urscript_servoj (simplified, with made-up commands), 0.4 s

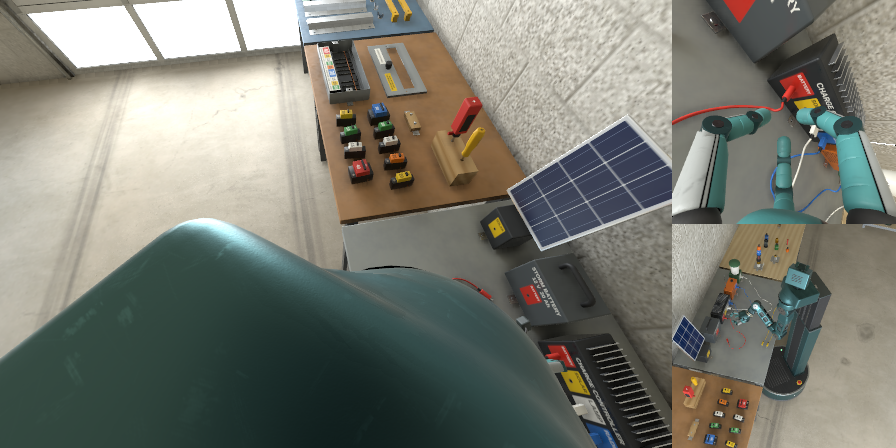R joints 67 -1 125 43 -104 40, 338 -318 85, 55 -57 -61, -40 -82 41, 36, tips 0 -26 152, 23 13 152, -23 13 152. Torso joints 646. Base. Head 41 64. Camera 76 39 720, 33 29 -90, 66 -75 0
servoj([1.1678, -0.0252, 2.1841, 0.7452, -1.8233, 0.7032])
rq_move(193)
set_thumb([0.000, -0.026, 0.152])
set_index([0.023, 0.013, 0.152])
set_middle([-0.023, 0.013, 0.152])
set_torso([0.646])
set_base([0.000, 0.000, 0.0000])
set_head([0.7227, 1.1204])

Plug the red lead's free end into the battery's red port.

servoj([0.6372, -0.1550, 2.3194, 0.2814, -1.4968, 1.3022])
rq_move(210)
set_thumb([0.000, -0.025, 0.151])
set_index([0.020, 0.012, 0.151])
set_middle([-0.020, 0.012, 0.151])
set_base([0.000, 0.000, -0.0003])
